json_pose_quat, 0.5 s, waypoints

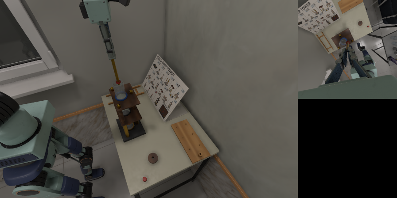R 461 84 589, 1 0 -100, -5 -100 0, 6. Base. Camera 493 -428 874, 13 66 -74, 97 -23 -4
{"arm": {"position": [0.461, 0.084, 0.589], "rotation": [0.002, -1.000, 0.024, -0.003], "gripper": 0.006}, "base": [0.000, 0.000, 0.000]}

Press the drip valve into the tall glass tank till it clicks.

{"arm": {"position": [0.454, 0.121, 0.574], "rotation": [0.006, -1.000, 0.021, -0.001], "gripper": 0.000}}
